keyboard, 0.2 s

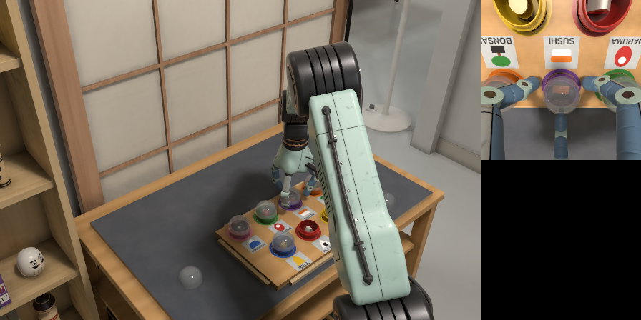R 128 802 977, 0 100 0, -98 0 -17, 64, tips 0 -40 147, 34 20 147, -35 20 146. Base. Camera 861, 0 58 81, 100 0 0

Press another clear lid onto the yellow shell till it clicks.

> r3
